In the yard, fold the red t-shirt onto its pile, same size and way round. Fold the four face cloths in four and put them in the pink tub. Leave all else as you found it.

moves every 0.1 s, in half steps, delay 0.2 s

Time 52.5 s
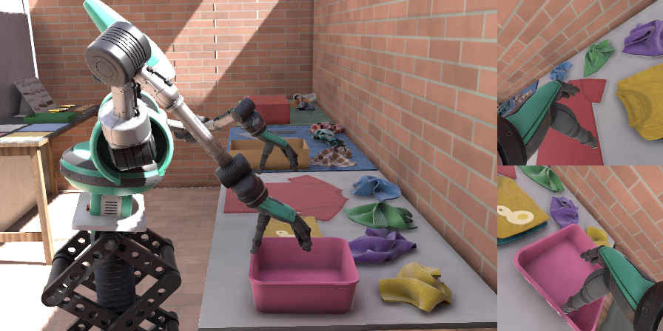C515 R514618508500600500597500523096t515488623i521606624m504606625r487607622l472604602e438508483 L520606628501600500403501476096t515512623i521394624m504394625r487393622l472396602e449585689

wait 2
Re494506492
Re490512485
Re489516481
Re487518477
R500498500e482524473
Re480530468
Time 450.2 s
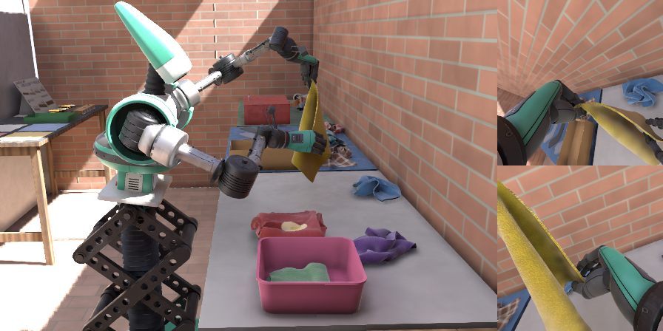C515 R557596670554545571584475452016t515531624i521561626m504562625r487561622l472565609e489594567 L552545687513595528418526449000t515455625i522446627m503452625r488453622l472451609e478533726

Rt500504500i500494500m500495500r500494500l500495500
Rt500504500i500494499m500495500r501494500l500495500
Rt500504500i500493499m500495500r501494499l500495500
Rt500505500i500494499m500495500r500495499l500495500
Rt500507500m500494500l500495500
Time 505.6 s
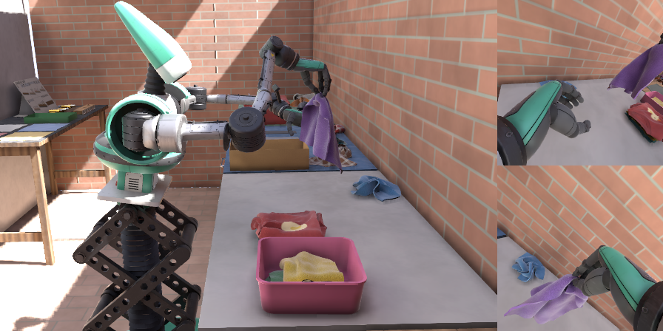C515 R557547645537593508591462520000t515536624i522549625m502549626r487547621l473548609e497562570 L545593708492557418401507514040t515481624i521425625m504426625r487426622l472423609e441565759

hold
hold
hold
hold
hold
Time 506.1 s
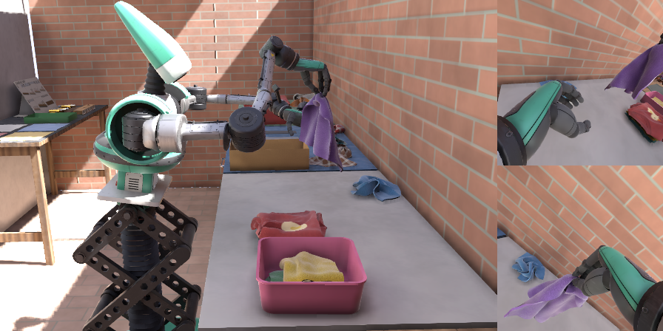C515 R557547645537593508591462520000t515536624i522549625m502549626r487547621l473548609e497562570 L545593708492557418401507514040t515481624i521425625m504426625r487426622l472423609e441565759

hold
hold
hold
hold
hold
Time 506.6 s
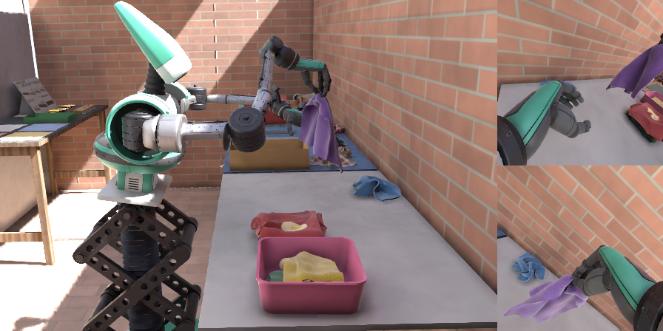C515 R557547645537593508591462520000t515536624i522549625m502549626r487547621l473548609e497562570 L545593708492557418401507514040t515481624i521425625m504426625r487426622l472423609e441565759

hold
hold
hold
hold
hold
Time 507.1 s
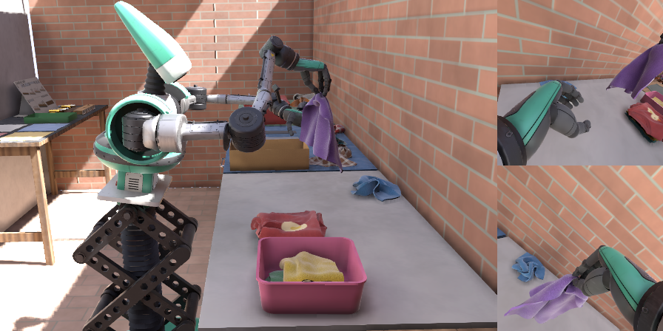C515 R557547645537593508591462520000t515536624i522549625m502549626r487547621l473548609e497562570 L545593708492557418401507514040t515481624i521425625m504426625r487426622l472423609e441565759

hold
hold
hold
hold
hold
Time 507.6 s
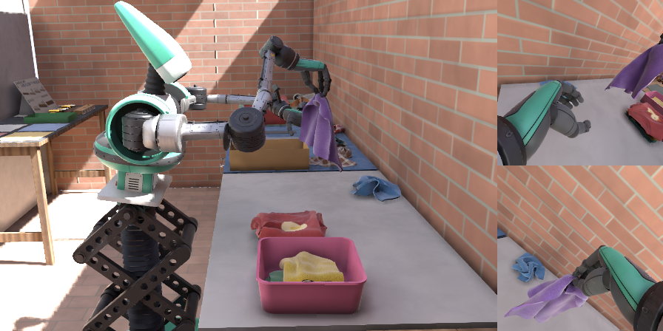C515 R557547645537593508591462520000t515536624i522549625m502549626r487547621l473548609e497562570 L545593708492557418401507514040t515481624i521425625m504426625r487426622l472423609e441565759

hold
hold
hold
hold
hold
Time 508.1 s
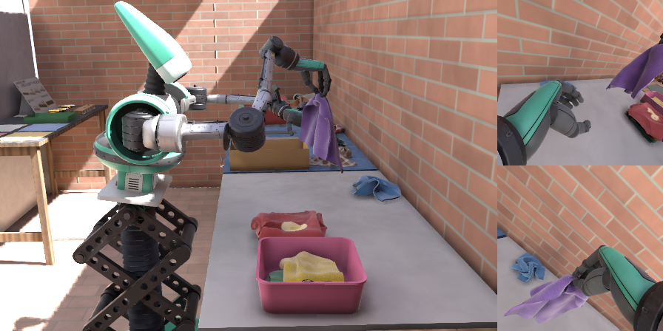C515 R557547645537593508591462520000t515536624i522549625m502549626r487547621l473548609e497562570 L545593708492557418401507514040t515481624i521425625m504426625r487426622l472423609e441565759

hold
hold
hold
hold
hold
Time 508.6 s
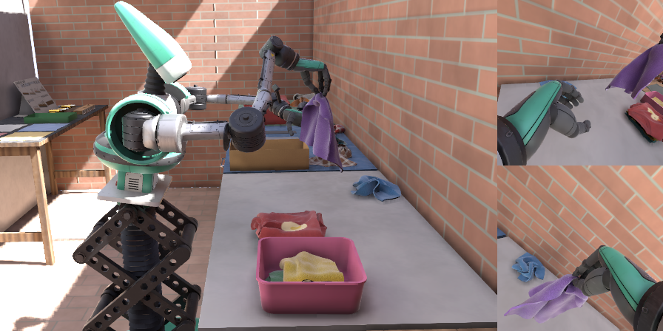C515 R557547645537593508591462520000t515536624i522549625m502549626r487547621l473548609e497562570 L545593708492557418401507514040t515481624i521425625m504426625r487426622l472423609e441565759

hold
hold
hold
hold
hold
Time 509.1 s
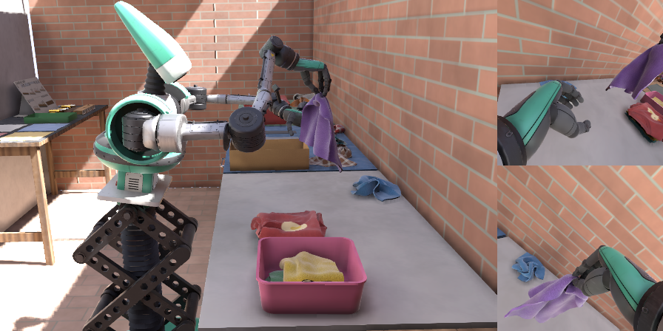C515 R557547645537593508591462520000t515536624i522549625m502549626r487547621l473548609e497562570 L545593708492557418401507514040t515481624i521425625m504426625r487426622l472423609e441565759

hold
hold
hold
hold
hold
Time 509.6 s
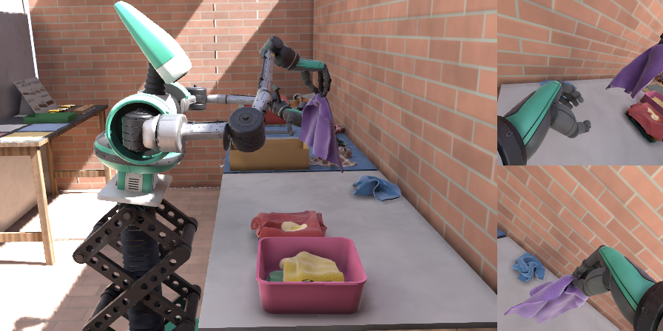C515 R557547645537593508591462520000t515536624i522549625m502549626r487547621l473548609e497562570 L545593708492557418401507514040t515481624i521425625m504426625r487426622l472423609e441565759

hold
hold
hold
hold
hold
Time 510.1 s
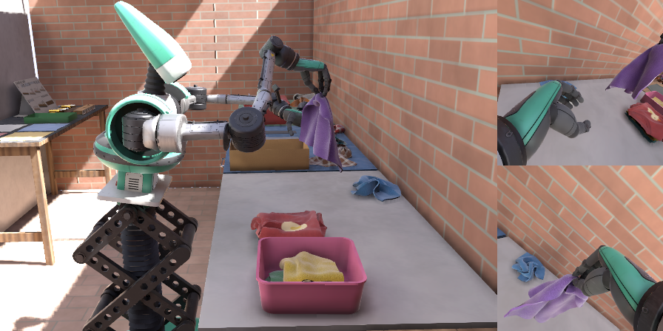C515 R557547645537593508591462520000t515536624i522549625m502549626r487547621l473548609e497562570 L545593708492557418401507514040t515481624i521425625m504426625r487426622l472423609e441565759

hold
hold
hold
hold
hold
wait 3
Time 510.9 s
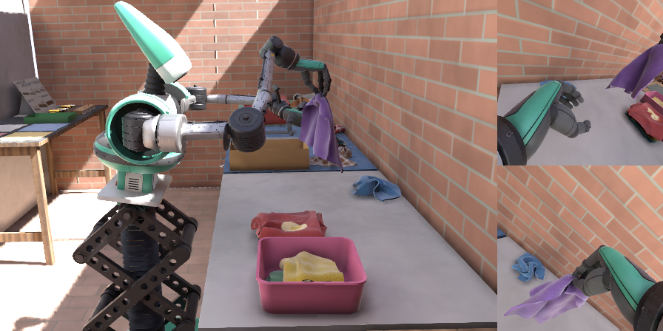C515 R557547645537593508591462520000t515536624i522549625m502549626r487547621l473548609e497562570 L545593708492557418401507514040t515481624i521425625m504426625r487426622l472423609e441565759

hold
hold
hold
hold
Le502510499
hold
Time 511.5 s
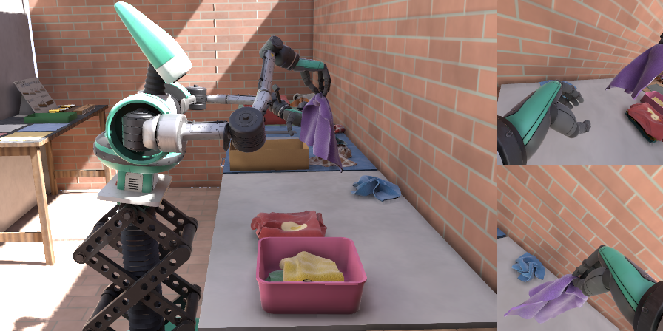C515 R557547645537593508591462520000t515536624i522549625m502549626r487547621l473548609e497562570 L545593708492557418401507514040t515481624i521425625m504426625r487426622l472423609e441565759

Le502514499
Le497518499
hold
Le499520498
Le501524497
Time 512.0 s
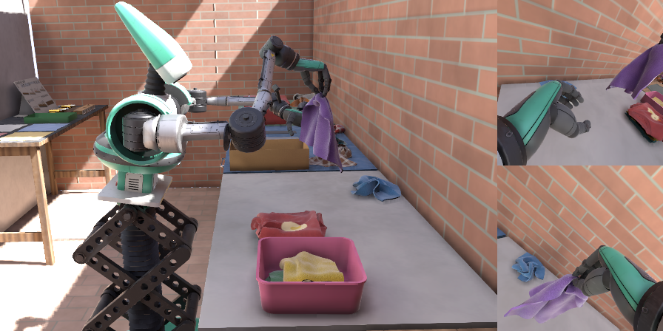C515 R557547645537593508591462520000t515536624i522549625m502549626r487547621l473548609e497562570 L545593708492557418401507514040t515481624i521425625m504426625r487426622l472423609e441568759

Le501526497
Le503524496
L499500498e502528495
Le504530494
Le503534492
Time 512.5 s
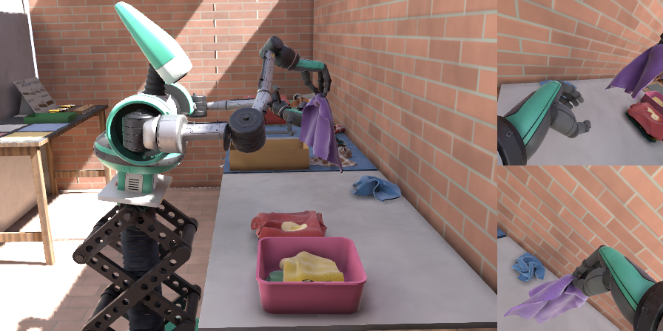C515 R557547645537593508591463520000t515536624i522549625m502549626r487547621l473548609e497562570 L545593708492557418401507514040t515481624i521425625m504426625r487426622l472423609e441574759

Le506538490
Le506546486
L499500498e509552482
Le512554479
Le516556472
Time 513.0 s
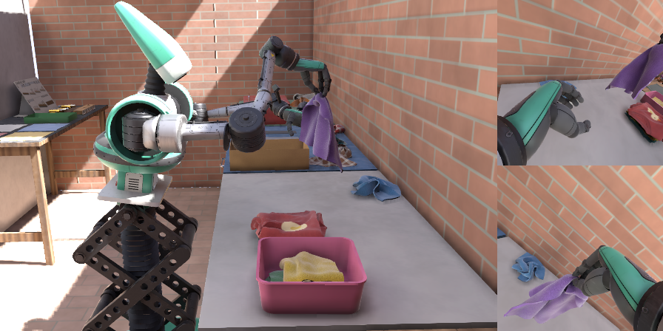C515 R557548645537593508591462520000t515536624i522549625m502549626r487547621l473548609e497562570 L545593708493557418401507514040t515481624i521425625m504426625r487426622l472423609e442583756

Le517556467
L497496490496498502500e509544473
L493494481493494503500e496530487
L489492472489488505500e480520496
L487488464487484504500
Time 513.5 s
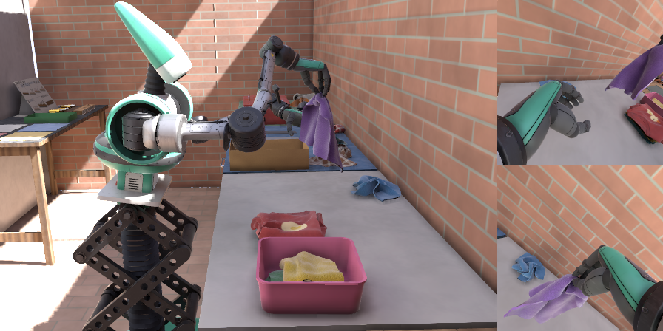C515 R557547645537593508591462520000t515536624i522549625m502549626r487547621l473548609e497562570 L545592707493556417401507512040t515481624i521425625m504426625r487426622l472423609e445597750

L484486459485482505500
L483488455483480506500
L484488454482480504500
L484488454481480502500
L483486455479480503500
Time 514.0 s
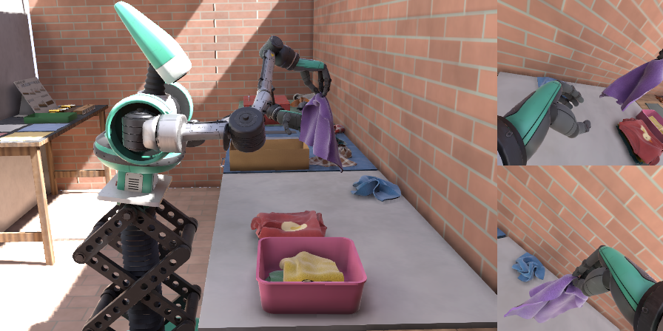C515 R557547645537593508591462520000t515536624i522549625m502549626r487547621l473548609e497562570 L541589697505544410400502496040t515481624i521425625m504426625r487426622l472423609e437601750

L483486455479480503500
L483486455481478502500
L484488454481478502500
L483488457483482502500
L485490460485484501500
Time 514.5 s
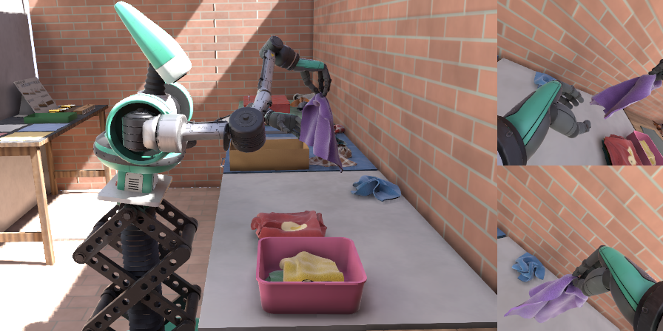C515 R557547645537593508591462520000t515536624i522549625m502549626r487547621l473548609e497562570 L538585685521529407403498477040t515481624i521425625m504426625r487426622l472423609e429603750

L490492469487486500500
L491494478490490498500
L494494487495494498500
L497498495
hold
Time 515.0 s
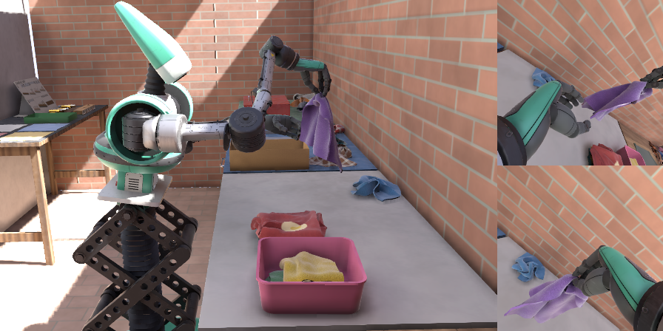C515 R557547645537593508591462520000t515536624i522549625m502549626r487547621l473548609e497562570 L535583677533518407406495466040t515481624i521425625m504426625r487426622l472423609e426607747

hold
L505500491t500498500i500502500m500502500r500503500l500501500
L506502481t500495500i500505500m500505500r500505500l500504500
L510504471t500497500i500502500m500501500l500505500
L511506463t501485497i500507499m500504499e528514484
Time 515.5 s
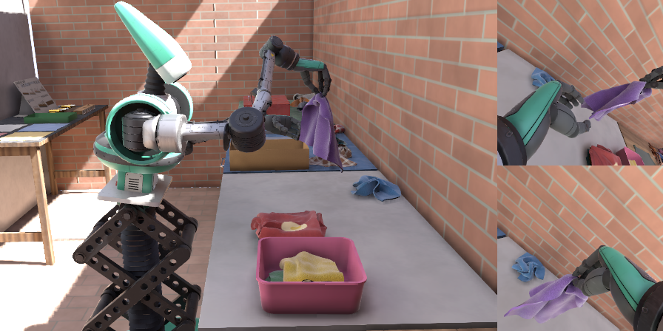C515 R557547645537593508591462520000t515536624i522549625m502549626r487547621l473548609e497562570 L536583675533517407406495465038t515480624i521426625m504427625r487427622l472424609e426609746

L514506460t500499500i500501500m500501500
L514506460t500490498i500507499m500504499
L513506458t499505501i500499500m500500501
L513506458
L513506463
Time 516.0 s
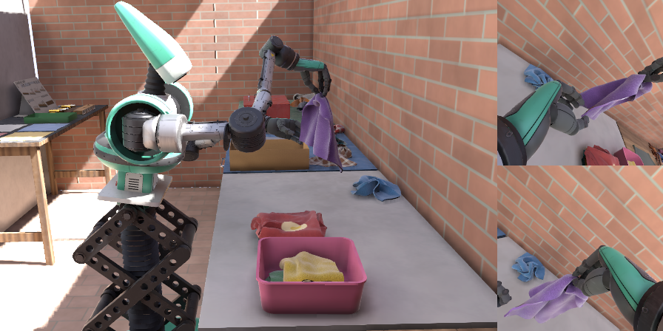C515 R557547645537593507591462519000t515536624i522549625m502549626r487547621l473548609e497562570 L539584666533517407406495465022t516470623i521434625m504431625r487431622l472428609e433613741

L513506467
L509504473
L506502481
L502502490
hold
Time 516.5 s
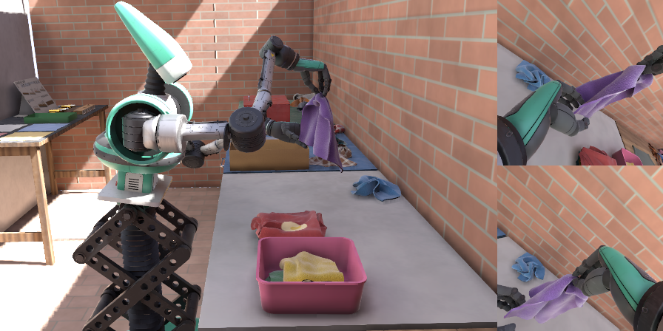C515 R557547645537593507591462519000t515536624i522549625m502549626r487547621l473548609e497562570 L542586657533517407406495465030t515475624i521431625m504430626r487431622l472428609e440618733

hold
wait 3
Lt500496500i500504500m500506499r500506500l501505500
hold
Lm500506499r500506499l500505500
Lt500497500i500504500m500505500r500506499l500505500
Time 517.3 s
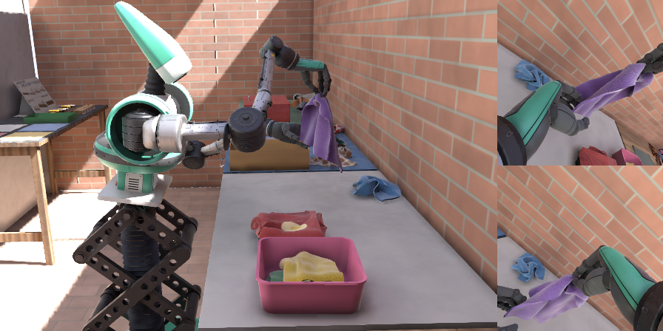C515 R557547645537593508591462520000t515536624i522549625m502549626r487547621l473548609e497562570 L543586656534517407406495465025t515473624i521433625m504433625r487434622l472431609e440619732

Lt500497500r500506500l500505500
Lt500497500i500504500m500504500l500506500
Lt500497500i500504500m500505500r500505500l500506500
Lt500497500i500504500r500506500l500506500
Lt500496500i500504500m500505500r500506500l500506500
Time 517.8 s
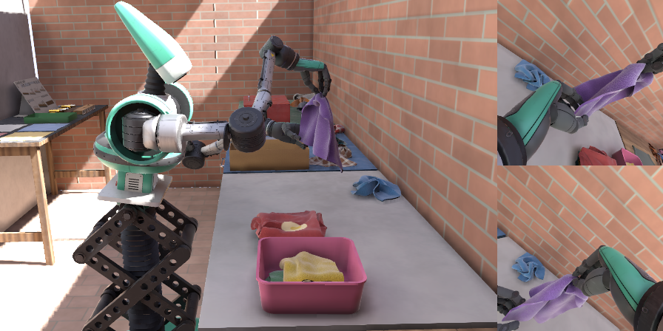C515 R557547645537593508591462520000t515536624i522549625m502549626r487547621l473548609e497562570 L543586656534517407406495465014t515469624i521438625m504440625r487442622l472439609e440619732

Lt500496500i500504500m500505500r500505500l500506500
Lt500496500i500504500m500505500r500506500l500506500
Lt500496500i500504500m500505500l500505500
Lt500496500i500505500m500505500
Lt500495500i500505500m500505500
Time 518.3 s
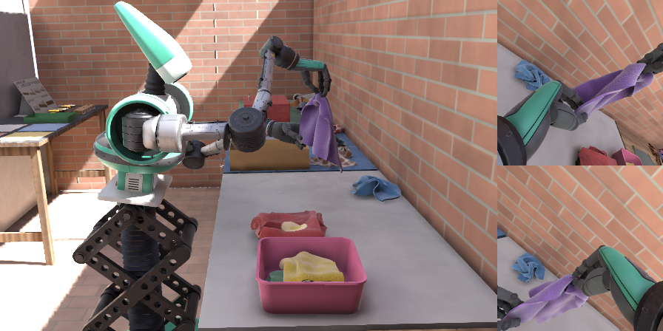C515 R557547645537593508591462520000t515536624i522549625m502549626r487547621l473548609e497562570 L543586656534517407406495465002t515463624i521445625m504448625r487451622l472449610e440619732

Lt500494500i500506500
Li500506499
Lt501488496i500507497m500505497
Lt502473489i498515494m501508495
Lt504461480i497522490m501512493
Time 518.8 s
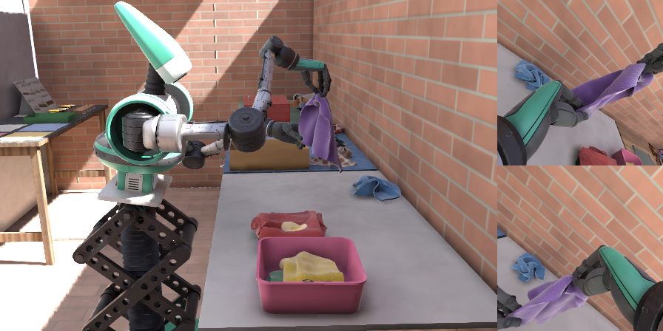C515 R557547645537593508591462520000t515536624i522549625m502549626r487547621l473548609e497562570 L543586656534517407406495465000t515463626i521448626m504451627r487453622l472451610e440619732

Lt505459478i498524489
Lm500512493
hold
hold
R500504496501500502500 L502486508507502501500
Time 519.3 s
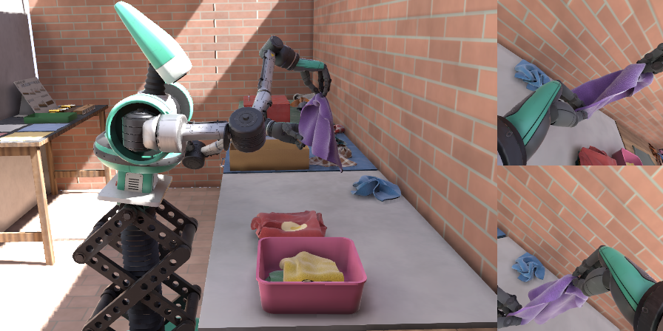C515 R557547645537593508591462520000t515536624i522549625m502549626r487547621l473548609e497562570 L543586656534517407406495465000t516461625i521448626m506452626r487453622l472451610e440619732

R499508494502500504500 L506472517515504504500
R499514489503500505500 L510458526524504504500
R498516487503498507500 L510450531529506504500
R497518486505498506500 L512444534532506502500
R497518486505498506500 L512442534535506503500
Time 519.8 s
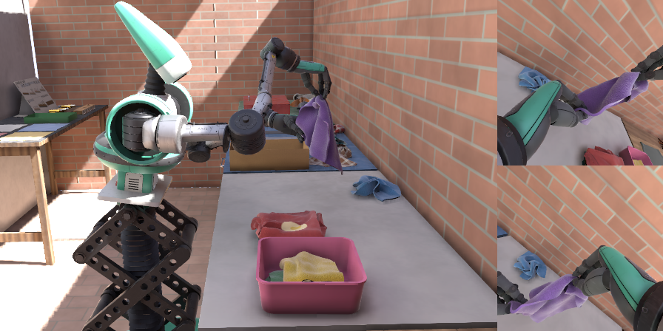C515 R556550643534594509592465519000t515536624i522549625m502549626r487547621l473548609e497564569 L544580660531529409406497467000t515461625i521448626m506452626r487453622l472451610e445613737

R498520487503498507500 L510440535535506503500
R498520487503498507500 L511440537534506501500
R498518487503498507500 L511448532530504501500
R498514487503498507500 L510454526528504502500
R497512490503500505500 L507464519522502500500
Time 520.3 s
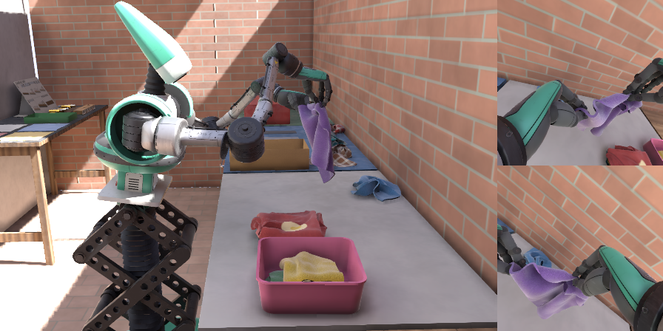C515 R556555640528595513593470520000t515536624i522549625m502549626r487547621l473548609e496568565 L547567670526555421404504472000t516461625i521448626m506452626r487453622l472451610e458597743

R499508494502500504500 L504472513516502501500
L502486508
hold
hold
hold
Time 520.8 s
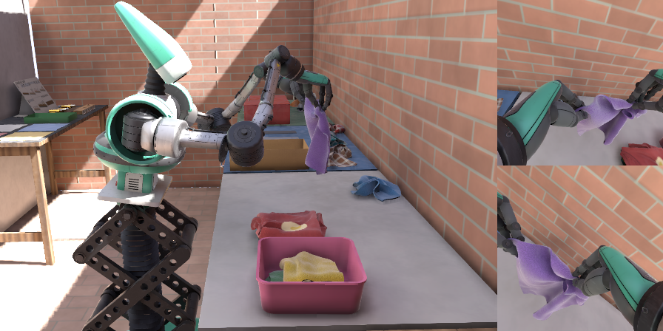C515 R556557639525596515594473520000t515536624i522549625m502549626r487547621l473548609e495570564 L548560674523567429404507474000t516461625i521448626m506452626r487453622l472451610e465588743

R499500498 L500498500
hold
hold
hold
hold
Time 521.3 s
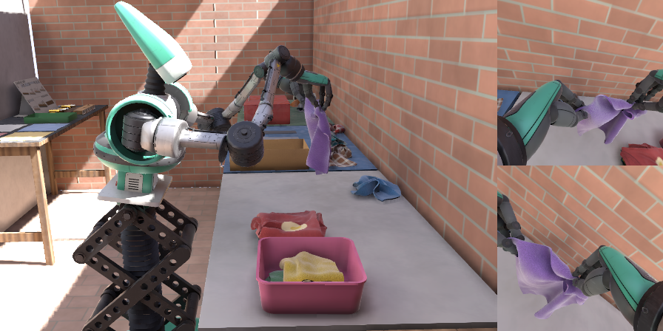C515 R556557638525596515594473520000t515536624i522549625m502549626r487547621l473548609e495570564 L548560674523566429404507474000t516461625i521448626m506452626r487453622l472451610e465588743

hold
hold
hold
hold
hold
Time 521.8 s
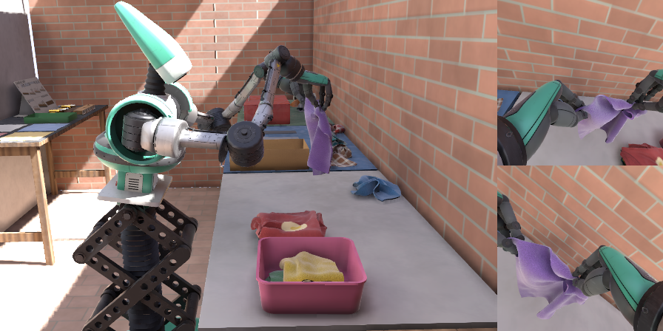C515 R556557638525596515594473520000t515536624i522549625m502549626r487547621l473548609e495570564 L548560674524566429404507474000t516461625i521448626m506452626r487453622l472451610e465588743

hold
hold
hold
hold
hold
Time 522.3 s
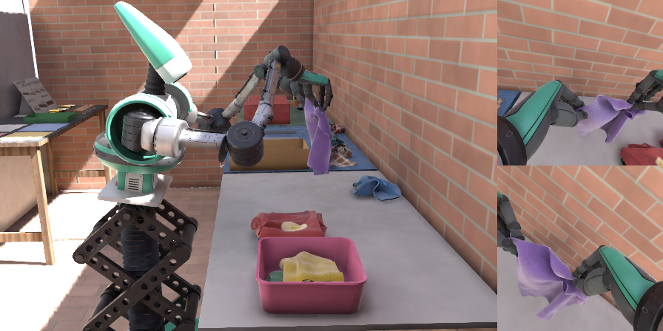C515 R556557638525596515594473520000t515536624i522549625m502549626r487547621l473548609e495570564 L548560674523566429404507474000t516461625i521448626m506452626r487453622l472451610e465588743

hold
hold
hold
hold
hold
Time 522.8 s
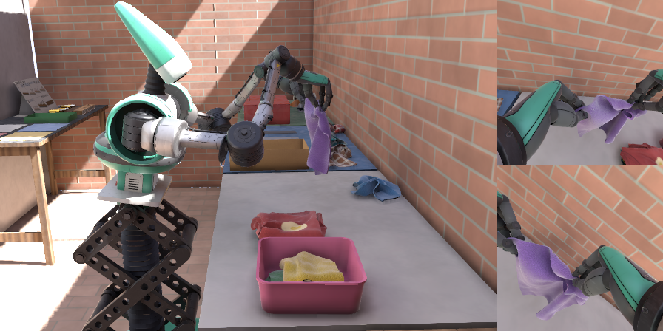C515 R556557638525596515594473520000t515536624i522549625m502549626r487547621l473548609e495570564 L548560674524566429404507474000t516461625i521448626m506452626r487453622l472451610e465588743

hold
hold
hold
hold
hold
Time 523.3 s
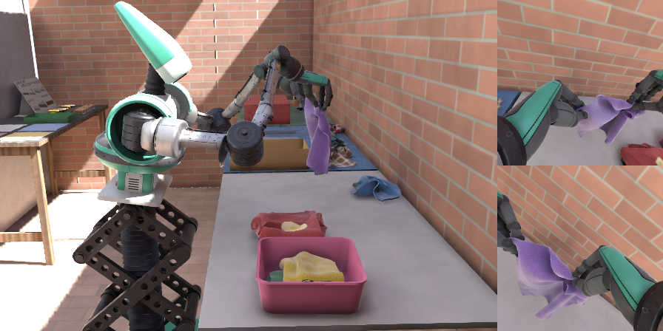C515 R556557638525596515594473520000t515536624i522549625m502549626r487547621l473548609e495570564 L548560674524566429404507474000t516461625i521448626m506452626r487453622l472451610e465588743

hold
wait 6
Rl500501500
Rt504529487i498487494m503495496r500506501l498506501
Rt501506497i499507500m501510500r499514502l497518501
Rt500487500i499521501m501522500r499524501l499524500
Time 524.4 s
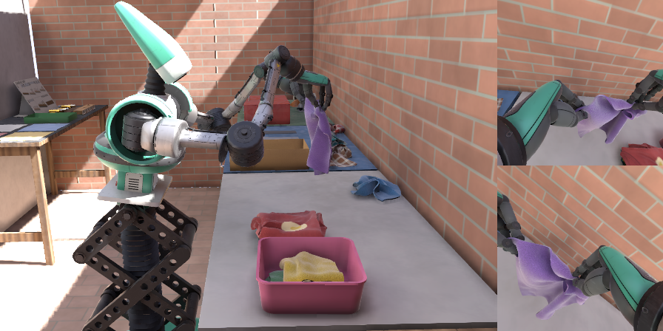C515 R556557638525596515594473520000t515536624i522549625m502549626r487547621l473549609e495570564 L548560674524566429404507474000t516461625i521448626m506452626r487453622l472451610e465588743

Rt498482500i495524500m501519499r500518500
Rt499480501i497519499m502515499r501509499
Rt500491500i498509499m501507499r501507499l502505499
Rt500498500i500502500
hold
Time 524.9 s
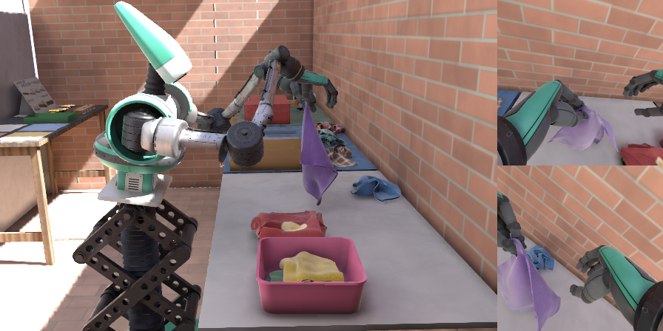C515 R556557638525596515594473520039t515519624i521574625m504572625r487570622l471574610e495570564 L548560674523566429404507474000t516461625i521448626m506452626r487453622l472451610e465588743

Rr500501500l500501500
hold
hold
R500498500502500499500 L498498501502500499500
R498500496503500501500 L499496503506498499500
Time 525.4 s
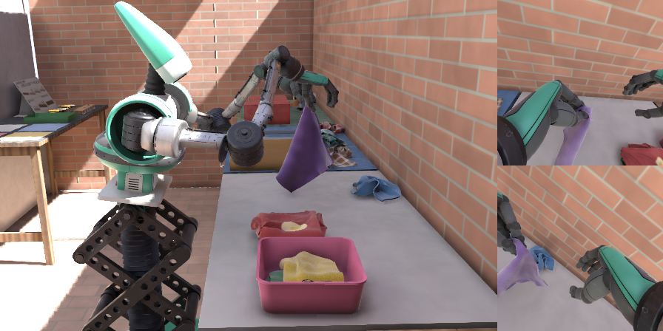C515 R556557638525596515594473520040t515519624i521574626m504575625r487575622l473577609e495570564 L548560674523566429404507474000t516461625i521448626m506452626r487453622l472451610e465588743

R498502492503500501500 L500492504512498501500
R496502487505502502500 L503488505519496502500
R495502485508502503500 L503484505523494502500
R494504483509502505500 L501484506525494501500
R493506481511502504500 L502482508526494503500
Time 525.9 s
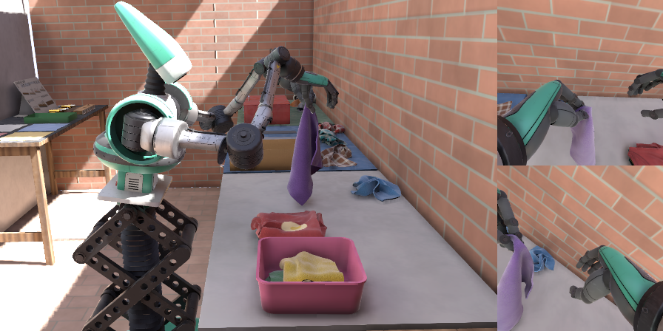C515 R555558637524595518594473518040t515519624i521574626m504575625r487575622l473577609e495572562 L549559675525573437404509473000t516461625i521448626m506452626r487453622l472451610e467585743

R491508482511504504500 L503482510526492503500
R492508484512504503500 L503482510528492502500
R492510484513504505500 L502484508528492502500
R490510485513502505500e489516477 L502482508526492503500
R490510485513504505500 L503482507526492503500
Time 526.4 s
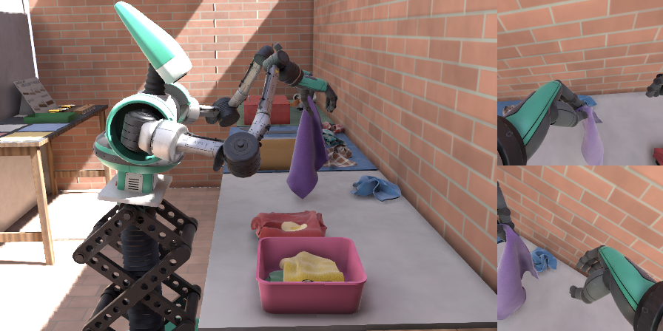C515 R553560633522594527596474513040t515519624i521574626m504575625r487575622l473577609e493576558 L549555679526587457406513469000t516461625i521448626m506452626r487453622l472451610e473577740

R489510486515504504500 L503484507527492505500
R488512484516504506500 L503486507527490505500
R486514485518504505500 L503484507527490505500
R487516486518506505500 L503484507526490503500
R485518487520506504500 L502484508526492503500
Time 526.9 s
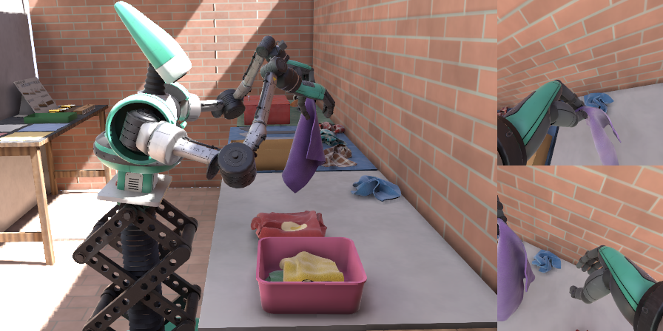C515 R550563629519590539597477506040t515519624i521574626m504575625r487575622l473577609e490582552 L550551682525595481408518465000t516461625i521448626m506452626r487453622l472451610e479569735

R484518486521506503500 L502484508527492505500e511458486
R482520486521506503500 L503486507527490505500e505448491
R480520487523508502500 L503486507525488506500e501446493
R480522487524508504500 L503484507525490506500e503450488
R481522489523508502500 L503486507522490505500e501456488
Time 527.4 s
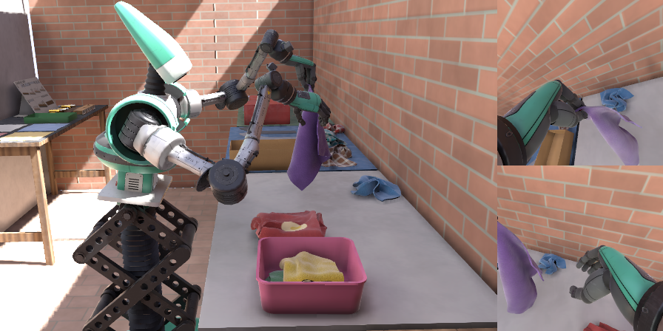C515 R546567626519582554598479497040t515519624i521574626m504575625r487575622l473577609e484591547 L551548684522597506410522462000t516461625i521448626m506452626r487453622l472451610e482559731

R484518490521506501500 L503488507520492504500e499460489
R486516494516504501500 L503492507517494503500e497464493
R489510496512504501500 L502492504512496503500e496472495
R495508498507502501500 L499496503
hold
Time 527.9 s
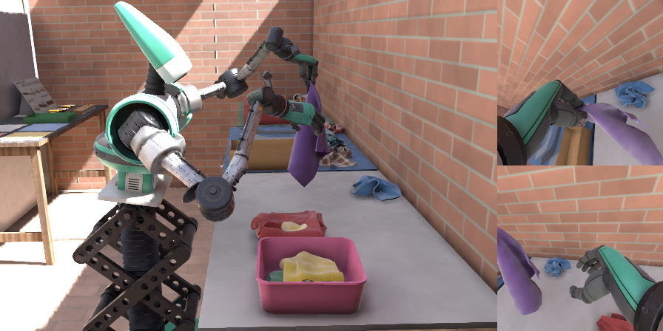C515 R542572624522571567598482487040t515519624i521574626m504575625r487575622l473577609e476601542 L552545687517595525412526460000t516461625i521448626m506452626r487453622l472451610e482547729

R500500500500500500500 L500500500
hold
hold
hold
hold
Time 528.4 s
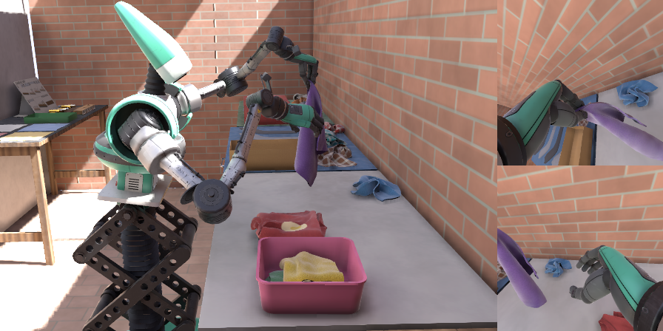C515 R542572624522570568597482486040t515519624i521574626m504575625r487575622l473577609e474603542 L552545687516595526412526460000t516461625i521448626m506452626r487453622l472451610e482546728

hold
hold
hold
hold
hold
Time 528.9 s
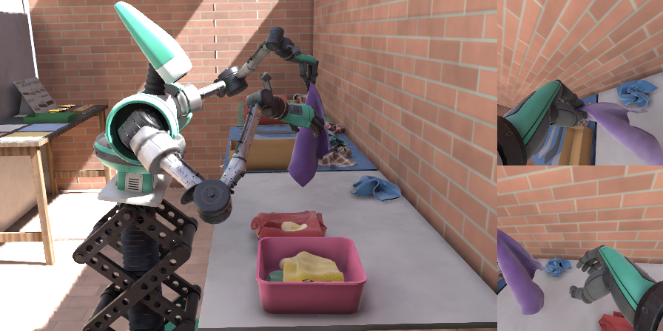C515 R542572624522570568597482486040t515519624i521574626m504575625r487575622l473577609e474603542 L552545687516595526412526460000t516461625i521448626m506452626r487453622l472451610e482546728

hold
hold
hold
hold
hold
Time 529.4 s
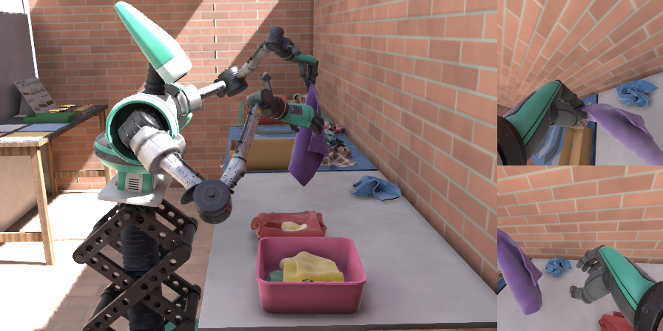C515 R542572624522570568597482486040t515519624i521574626m504575625r487575622l473577609e474603542 L552545687516595526412526460000t516461625i521448626m506452626r487453622l472451610e482546728

hold
hold
hold
hold
hold
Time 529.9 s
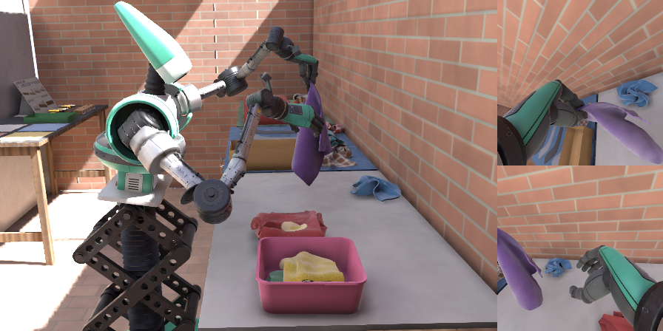C515 R542572624522570568597482486040t515519624i521574626m504575625r487575622l473577609e474603542 L552545687516595526412526460000t516461625i521448626m506452626r487453622l472451610e482546728

hold
hold
hold
hold
hold
